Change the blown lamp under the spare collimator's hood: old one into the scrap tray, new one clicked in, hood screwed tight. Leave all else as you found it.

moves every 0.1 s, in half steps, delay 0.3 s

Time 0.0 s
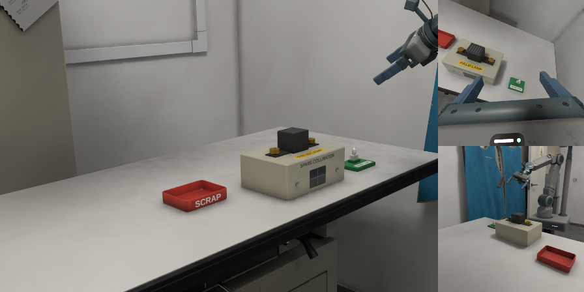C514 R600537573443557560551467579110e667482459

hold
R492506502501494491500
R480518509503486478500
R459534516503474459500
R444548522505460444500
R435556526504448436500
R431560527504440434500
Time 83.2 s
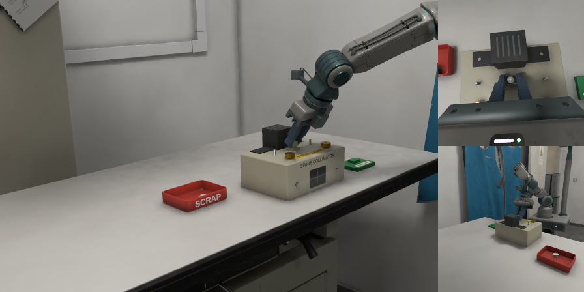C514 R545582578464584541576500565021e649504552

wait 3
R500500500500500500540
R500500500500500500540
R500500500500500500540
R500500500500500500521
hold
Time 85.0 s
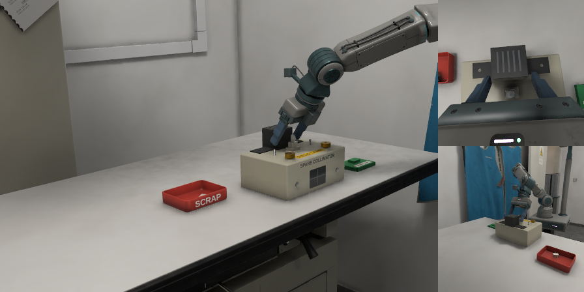C514 R540581584464584541576500565078e646507554

R496498506
hold
hold
hold
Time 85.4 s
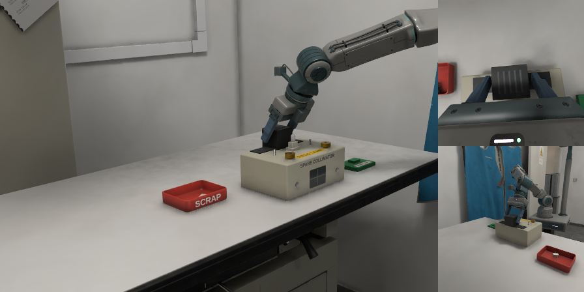C514 R536581589465584541576500565078e642511557

hold
R500500500500500500476
hold
hold
hold
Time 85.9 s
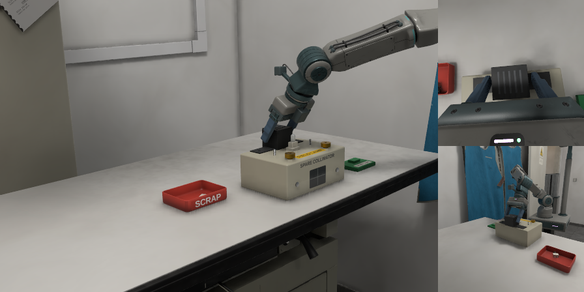C514 R536581589465584541576500565078e642511557

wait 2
R499482498
R499460498
R503434497
R510422491e517476480
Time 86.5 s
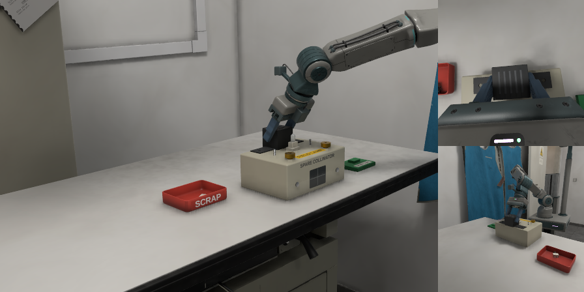C514 R536581589465584541576500565060e642511557

R531444467e534468474
R547480445e546462466
R543516450e534472474
R524538471e514490491
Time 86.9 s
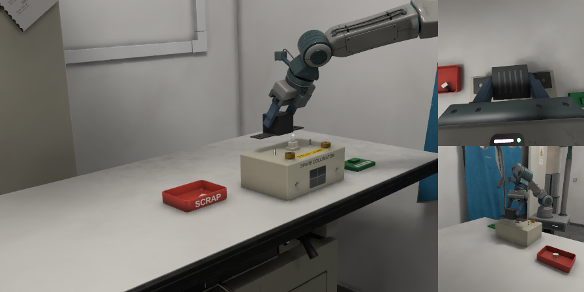C514 R537569588465584541576500565060e644507554

R510546491e501504504
R503538497
R499520498
R500508500
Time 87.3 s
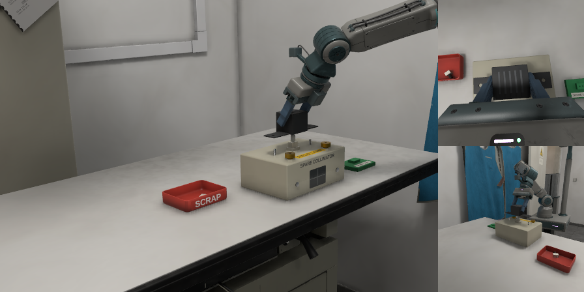C514 R544570579464584542576500565060e651501549

hold
hold
R499502498
R499506498
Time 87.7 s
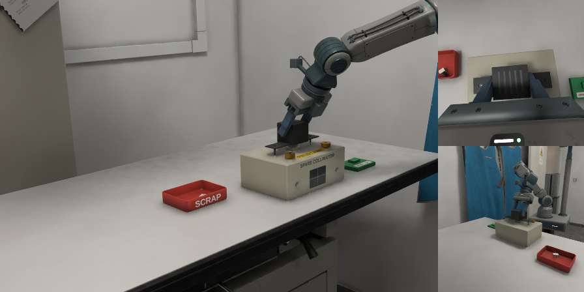C514 R545575579465584541576500565060e650502550

R500514500
R500518500
R500520500
R500518500
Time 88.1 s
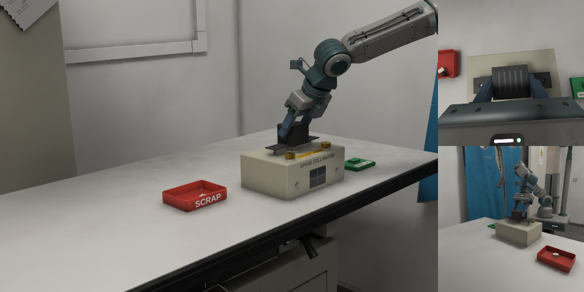C514 R545576579465584541576500565060e650503550

R500512500
hold
hold
hold
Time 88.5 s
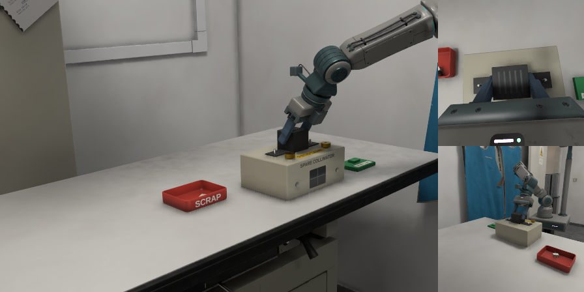C514 R545581579465584541576500565060e649503551

R500500500500500500514
hold
hold
hold
hold
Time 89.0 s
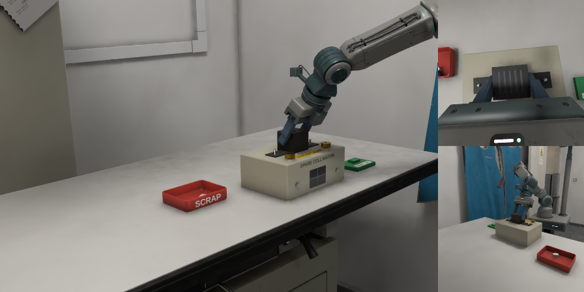C514 R545581579465584541576500565073e649504551

hold
R506486494
R514472485
R526458477492504496500e525484486
R532452470482510491500e524488490
R532450458472518486500e512490492
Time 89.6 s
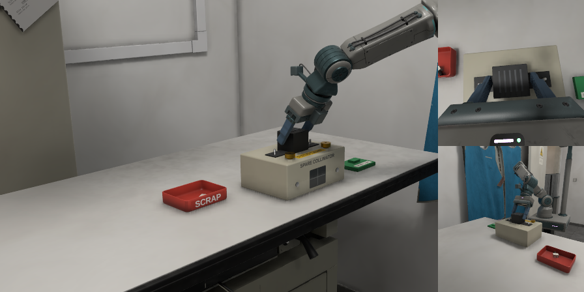C514 R545579578465584541576500565074e649503550

R524456439465522482461e491494492
R498482431462526479500e455508504
R471514432463526476500e420526518
R453542448465526476500
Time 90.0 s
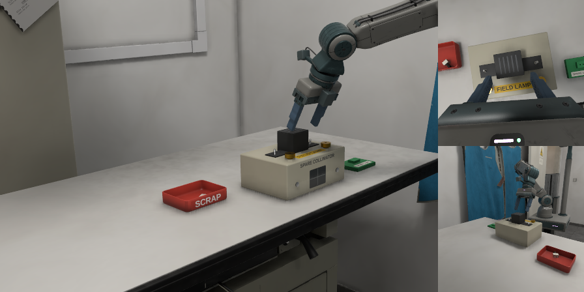C514 R552569570474591531582504557071e654500547

R453552467470524478500
R465546484480518483500
R476532491488510489500
R488516496494504494500
